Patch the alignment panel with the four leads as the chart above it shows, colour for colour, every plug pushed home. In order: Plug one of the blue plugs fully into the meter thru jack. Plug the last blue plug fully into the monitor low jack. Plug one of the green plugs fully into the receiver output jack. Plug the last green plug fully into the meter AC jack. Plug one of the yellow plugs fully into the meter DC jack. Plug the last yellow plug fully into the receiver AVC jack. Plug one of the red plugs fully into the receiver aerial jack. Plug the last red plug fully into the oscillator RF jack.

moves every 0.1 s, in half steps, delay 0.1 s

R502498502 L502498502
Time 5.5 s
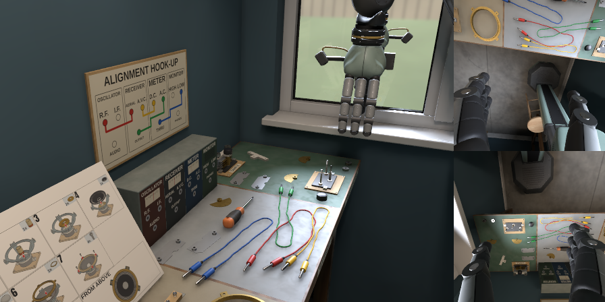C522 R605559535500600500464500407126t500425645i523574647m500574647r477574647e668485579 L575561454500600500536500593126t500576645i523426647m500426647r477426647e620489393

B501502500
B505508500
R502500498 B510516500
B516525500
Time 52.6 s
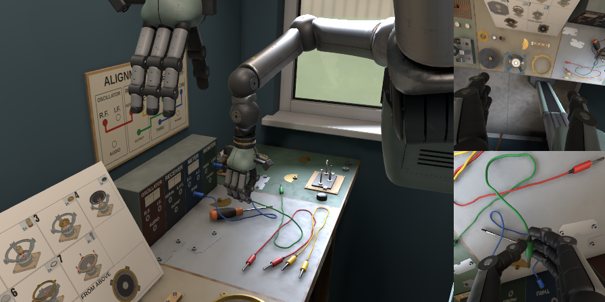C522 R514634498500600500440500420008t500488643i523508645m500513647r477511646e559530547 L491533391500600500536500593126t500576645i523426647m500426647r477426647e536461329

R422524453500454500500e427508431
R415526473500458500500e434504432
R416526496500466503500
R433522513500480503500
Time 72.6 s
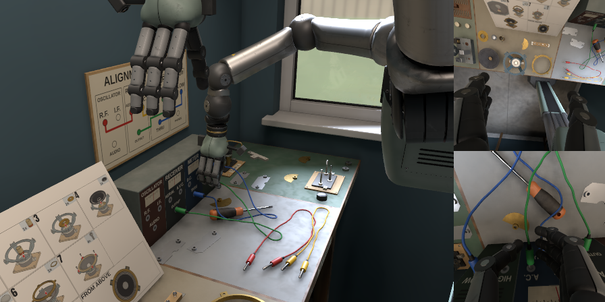C522 R496633528494600503459500409019t500481645i523518647m500518647r477517647e563528550 L491533391500600500536500593126t500576645i523426647m500426647r477426647e536461329

Rt500505500i500495500m500495500r500494500
Rm500495500
Rt500505500i500495500m500494500r500494500
Rt500505500i500495500m500494500r500494500
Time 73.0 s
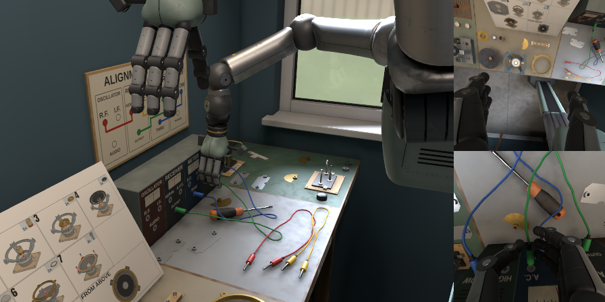C522 R496633528494600503459500409011t500485645i523514647m500513647r477513647e563528550 L491533391500600500536500593126t500576645i523426647m500426647r477426647e536461329

Rt500505500i500495500m500494500r500499499
Rt500499500i500495500m500494500r500500499
Rt500499500i500495500m500494500
Ri500495500m500499500
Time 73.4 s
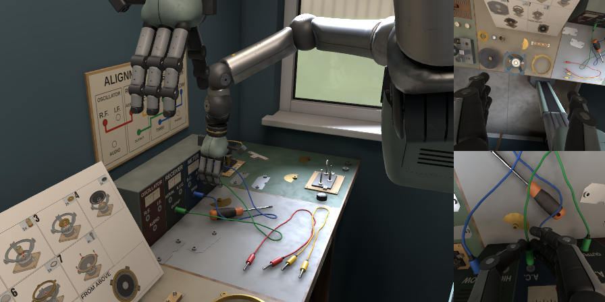C522 R496633528494600503459500409004t500486645i523508647m500508647r477513647e563528550 L491533391500600500536499593126t500576645i523426647m500426647r477426647e536461329

Ri500494500m500500499
Ri500494500
Rt500504498i500499499m500495498r500498499
Rt500511496i500497497m500492497r500494498
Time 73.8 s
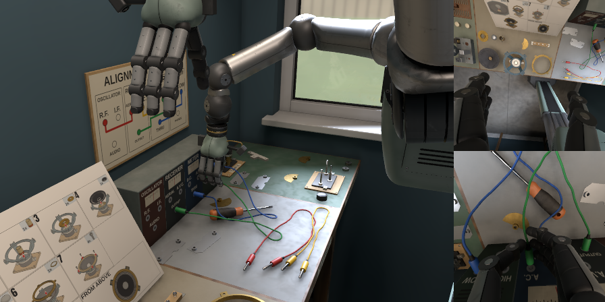C522 R496633528494600503459500409005t500486645i523503647m500508647r477512647e563528550 L491533391500600500536499593126t500576645i523426647m500426647r477426647e536461329

Rt500516493i500494496m500489496r500491497
Rt500517492m500489495
R499498502
R493498505i500495498r500491497
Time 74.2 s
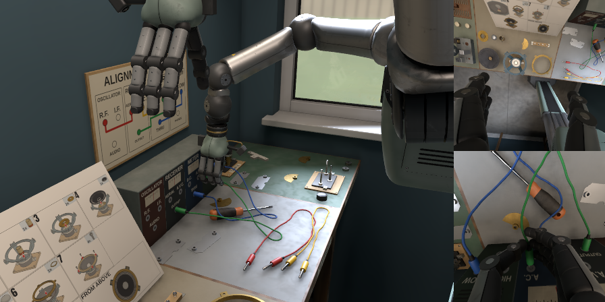C522 R496633528494600503460500409000t500489644i523500645m500507647r477511647e562528550 L491533391500600500536500593126t500576645i523426647m500426647r477426647e536461329

R488498508
R482498508
R479498511
R475496513
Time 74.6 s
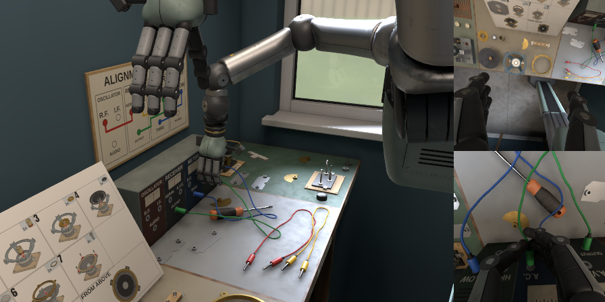C522 R495633529495600502460500408000t500490644i523499645m500507647r477511647e561529549 L491533391500600500536499593126t500576645i523426647m500426647r477426647e536461329

R473494513
R473494513502502504500
R479496508
R483494507
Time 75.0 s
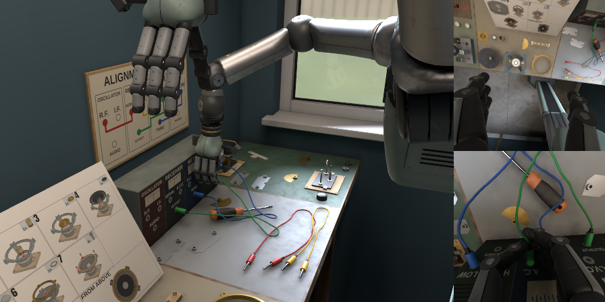C522 R492634530495600503460501409000t500491643i523498644m500507647r477512647e559529547 L491533391500600500536499593126t500576645i523426647m500426647r477426647e536461330

R483494507
hold
hold
hold
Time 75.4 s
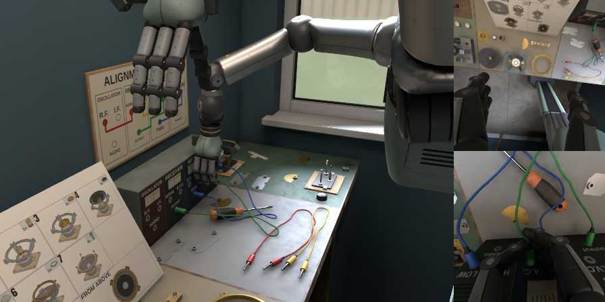C522 R492634530495600503460501409000t500491643i523498644m500507647r477512647e559530547 L492533390500600500536499593126t500576645i523426647m500426647r477426647e536461330

R493494502t500511495i500500499m500490496r500492496
R503494497t500501498i500510501m500500498r500499498
R505494497t500491501i500519502m500510499r500506499
R505490497t500487502i500520503m500512500r500509500
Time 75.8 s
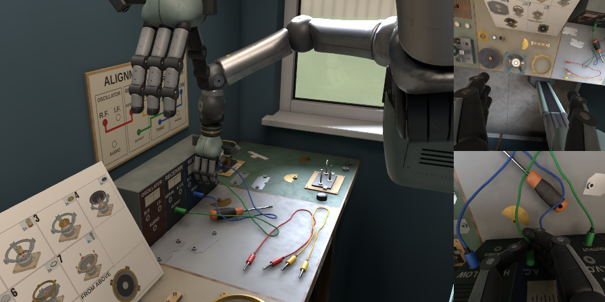C522 R492634530494600503459501409001t500490643i523502644m500508647r477513646e560529548 L491533391501600500536500593126t500576645i523426647m500426647r477426647e536461329

R511476494t500486502i500516502m500513500r500509500
R525460487t500492501m500508500r500505500
R543456472i500504500m500503500
R559460456500496500500i500501500e530474518
